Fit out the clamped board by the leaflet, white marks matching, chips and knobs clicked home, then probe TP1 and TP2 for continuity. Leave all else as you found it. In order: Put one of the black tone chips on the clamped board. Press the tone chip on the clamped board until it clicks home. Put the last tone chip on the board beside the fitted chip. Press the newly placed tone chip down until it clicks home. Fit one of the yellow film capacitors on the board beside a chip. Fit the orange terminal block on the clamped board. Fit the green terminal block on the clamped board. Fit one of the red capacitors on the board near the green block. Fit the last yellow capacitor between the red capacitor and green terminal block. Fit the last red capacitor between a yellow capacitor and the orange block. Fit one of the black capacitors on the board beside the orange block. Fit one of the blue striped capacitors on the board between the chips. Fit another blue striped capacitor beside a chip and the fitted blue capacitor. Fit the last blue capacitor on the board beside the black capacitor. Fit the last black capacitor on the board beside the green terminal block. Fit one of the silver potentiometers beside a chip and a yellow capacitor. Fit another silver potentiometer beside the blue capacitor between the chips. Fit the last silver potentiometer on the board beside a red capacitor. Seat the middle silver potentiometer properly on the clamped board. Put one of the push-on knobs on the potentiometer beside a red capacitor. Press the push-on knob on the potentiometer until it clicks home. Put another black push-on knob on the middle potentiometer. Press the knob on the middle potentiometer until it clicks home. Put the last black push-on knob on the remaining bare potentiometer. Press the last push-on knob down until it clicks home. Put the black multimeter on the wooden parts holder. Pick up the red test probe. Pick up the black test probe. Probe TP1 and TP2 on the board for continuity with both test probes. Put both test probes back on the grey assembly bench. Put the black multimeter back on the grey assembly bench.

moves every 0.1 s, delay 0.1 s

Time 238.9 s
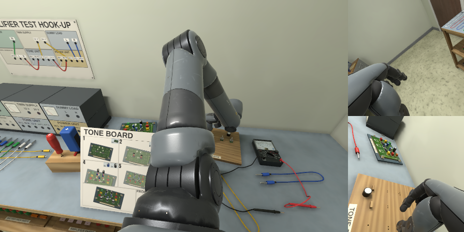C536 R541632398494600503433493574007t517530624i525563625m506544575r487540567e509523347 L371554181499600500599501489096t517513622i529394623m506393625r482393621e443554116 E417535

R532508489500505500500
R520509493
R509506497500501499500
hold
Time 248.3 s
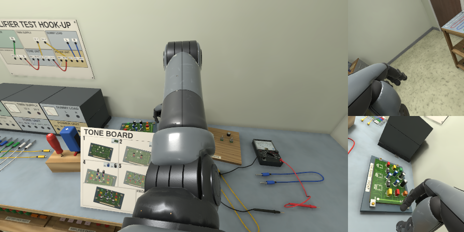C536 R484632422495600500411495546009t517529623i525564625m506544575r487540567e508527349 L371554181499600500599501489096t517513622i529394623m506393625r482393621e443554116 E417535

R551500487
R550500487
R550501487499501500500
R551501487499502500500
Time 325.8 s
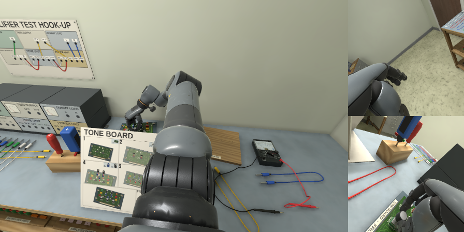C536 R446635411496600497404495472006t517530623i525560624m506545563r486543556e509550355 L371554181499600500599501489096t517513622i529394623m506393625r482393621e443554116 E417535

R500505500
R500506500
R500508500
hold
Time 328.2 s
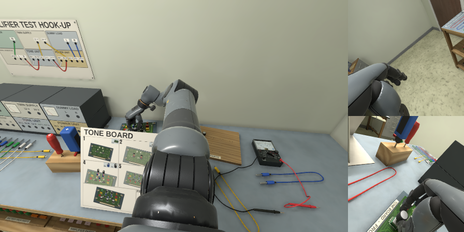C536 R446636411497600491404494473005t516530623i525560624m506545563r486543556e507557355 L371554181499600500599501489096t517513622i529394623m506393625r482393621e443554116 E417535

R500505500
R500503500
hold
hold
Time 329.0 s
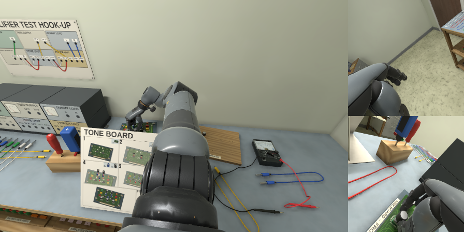C536 R446638411497600491404494473007t516530623i525561625m506545563r486543556e507559355 L371554181499600500599501489096t517513622i529394623m506393625r482393621e443554116 E417535

Rt500498500i500502500
Ri500502500
hold
Ri500502500m500500502r500499502
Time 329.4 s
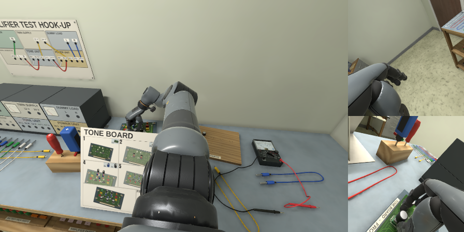C536 R446638411497600491404494473010t516528623i525563625m506545563r486543556e507559355 L371554181499600500599501489096t517513622i529394623m506393625r482393621e443554116 E417535

Ri500503500m500500506r500498505
Rt500499500m500498507r500497506
Rt501499500i500502500m500499508r500498507
Rr500499505
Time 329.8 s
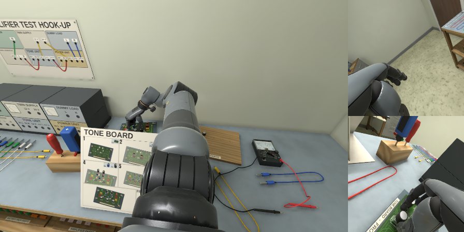C536 R446638411497600491404494473011t516527623i525566625m506544569r487541561e507559355 L371554181499600500599501489096t517513622i529394623m506393625r482393621e443554116 E417535

R500499500m500501504r500500504
R500494500t500499500
R501489500m500500502
R504489501r500500501
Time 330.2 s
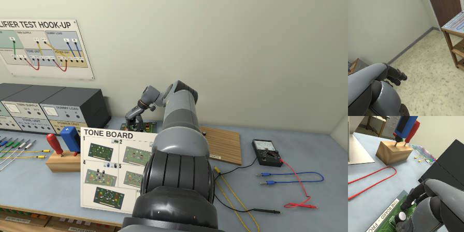C536 R446636412497600491404494473012t517527623i525566625m506544574r487540566e507558355 L371554181499600500599501489096t517513622i529394623m506393625r482393621e443554116 E417535

R508492504
R512496506
R514500508
R510504505
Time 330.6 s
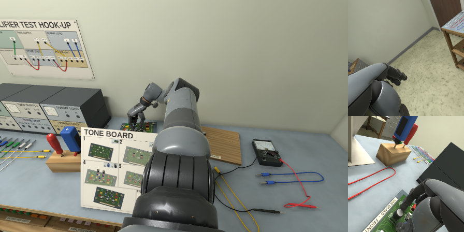C536 R450633414497600491404494473012t517526623i525566625m506544575r487540567e508556355 L371554181499600500599501489096t517513622i529394623m506393625r482393621e443554116 E417535

R505506502
R502507501
R501509500
R501512500
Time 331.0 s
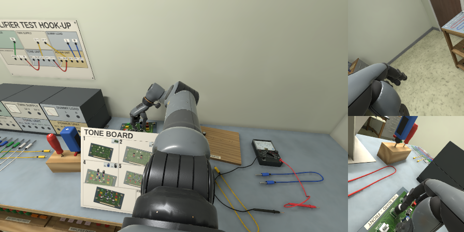C536 R451634415496599491404493473012t517526623i525566624m506544575r487540567e508559355 L371554181499600500599501489096t517513622i529394623m506393625r482393621e443554116 E417535

R501514500i500501501
R502514500
Ri500502501
Ri500503501
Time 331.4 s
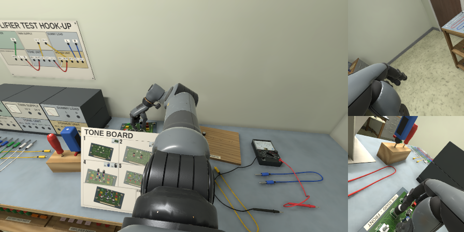C536 R451635416495599491404492473012t517526623i525565624m506544575r487540567e507560356 L371554181499600501599501489096t517513622i529394623m506393625r482393621e442554117 E417535

hold
Ri500504502
R502513500500499498500
hold
R501514500
Ri500504501
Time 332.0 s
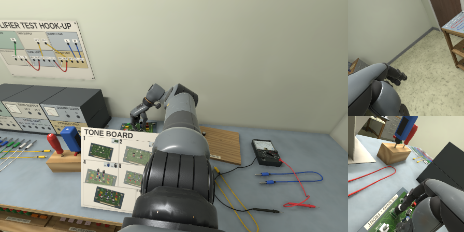C536 R451635416494599490404492473012t517526623i525566625m506544575r487540567e507561356 L371554181499600501599501489096t517513622i529394623m506393625r482393621e442554117 E417535

hold
R501512500t500498500i501507501
R503503499
R506492498500501498500i501508501
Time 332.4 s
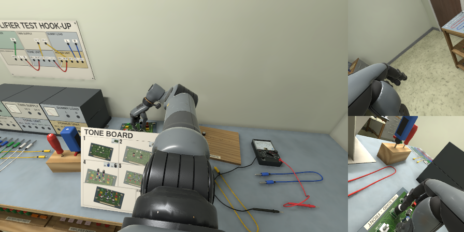C536 R451635416494599490404492472013t517526623i525566625m506544575r487540567e507561356 L371554181499600501599501489096t517513622i529394623m506393625r482393621e442554117 E417535

R518485493500505499500
R531482488501509500500i500499500
R543487485501512500500i499496499
R551493488501514500500e490450486
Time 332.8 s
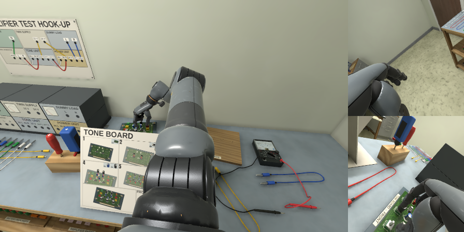C536 R459630412495599491402493479018t517524623i526573626m506544575r487540567e512543353 L371554181500600500599500489096t517513622i529394623m506393625r482393621e443554115 E417535

R555497494501515499500
R555499498501514500500i500499500
R556502498501514500500
R555502498501514500500
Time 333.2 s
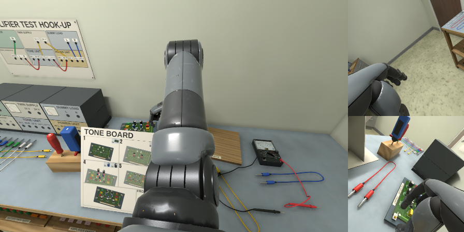C536 R482628410493600494400493500016t517524623i526569625m506544575r487540567e509526348 L371554181500600500599500489096t517513622i529394623m506393625r482393621e443554116 E417535

R555501498501514499500
R555503499501514499500
R554504500501512499500
R554505501501511499500
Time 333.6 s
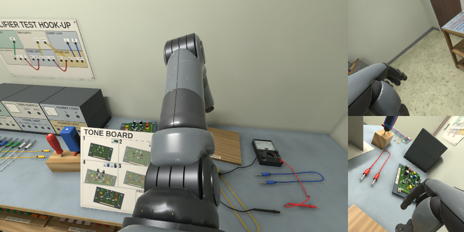C536 R505628410493600498403493522016t517524623i525569625m506544575r487540567e509525348 L371554181499600500599501489096t517513622i529394623m506393625r482393621e443554116 E417535

R554505503501507499500
R554507503
R552508504501500500500
R549510506
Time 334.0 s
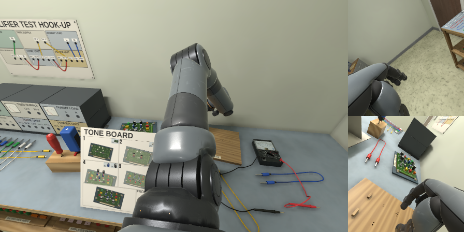C536 R529631411493600500405494532016t517524623i525569625m506544575r487540567e515533350 L371554181499600500599501489096t517513622i529394623m506393625r482393621e443554116 E417535

R535514506501500499500
R519518504
R507514502
R501506500
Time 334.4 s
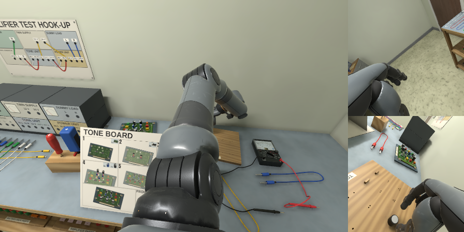C536 R545636413493600501405493532016t517524623i525569625m506544575r487540567e523545352 L371554181499600500599501489096t517513622i529394623m506393625r482393621e442554116 E417535

hold
hold
R498506498
R495511497
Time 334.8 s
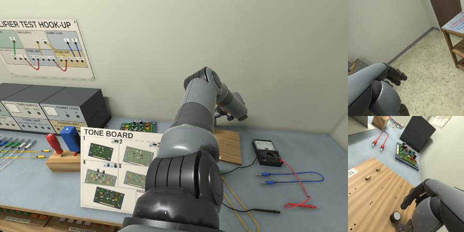C536 R545638413494600501405494532016t517524623i525569625m506544575r487540567e523547352 L371554181499600500599501489096t517513622i529394623m506393625r482393621e443554116 E417535

R496512498
R499509499
R500505499
hold
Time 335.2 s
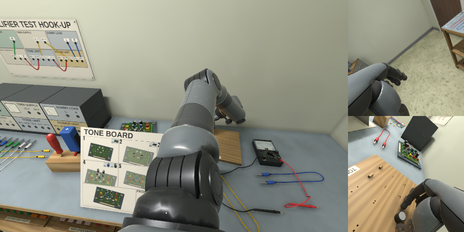C536 R544642412494600501405494532016t517524623i525569625m506544575r487540567e524548352 L371554181499600500599501489096t517513622i529394623m506393625r482393621e443554116 E417535

hold
hold
Rt500503501i499495500
hold
R500500500t500504500i499495500
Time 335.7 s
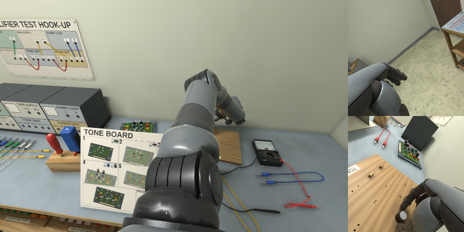C536 R544643412494600501405494532014t517525624i525567625m506544575r487540567e524548352 L371554181499600500599501489096t517513622i529394623m506393625r482393621e443554116 E417535

Rt500505500i499494500
Rt500506500i499494500
Ri499494500
Rt501502499i500497499
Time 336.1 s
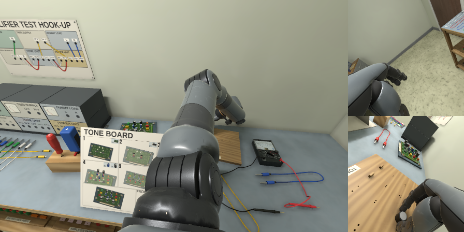C536 R544643412494600501405494532007t517529624i525561626m506544575r487540567e524548352 L371554181499600500599501489096t517513622i529394623m506393625r482393621e443554116 E417535

Rt501506498i500494497m500500498r500500499
Rt501510497i499490496m500500497r500500497
Rt501511497i499490496
Rt502511497m500500497r500500497
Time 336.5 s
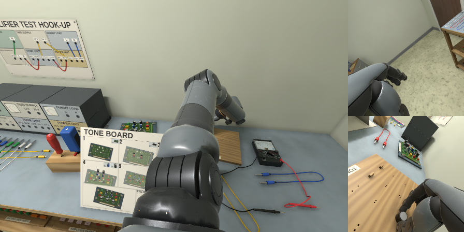C536 R544643412494600501405494532006t516530623i525559625m506544573r487540565e524548352 L371554181499600500599501489096t517513622i529394623m506393625r482393621e443554116 E417535

Rm500500497r500500497
Rm500500497r500500497
Ri499490497m500500497r500500497
hold
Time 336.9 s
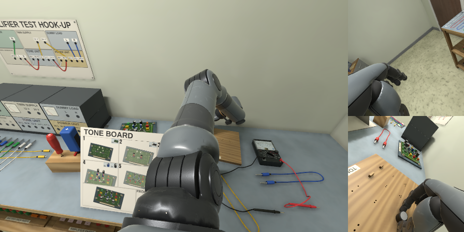C536 R544643412494600501405494532005t515530623i525559625m506544569r487540561e524548352 L371554181499600500599501489096t517513622i529394623m506393625r482393621e443554116 E417535

R500498500m500500497r500500497
R500494500
R500486500m500500497r500501498
R499478500
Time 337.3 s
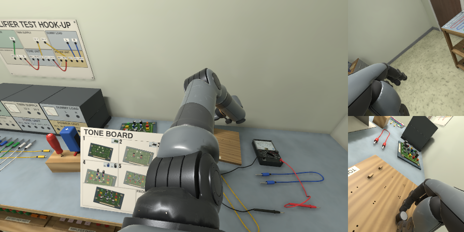C536 R544641412494600501405494532005t515530623i525560625m506544566r487540558e523547352 L371554181499600500599501489096t517513622i529394623m506393625r482393621e443554116 E417535

R488476500499499500500
R469481500499497500500m500501498r500501499
R454487500500495500500
R447490501500494500500
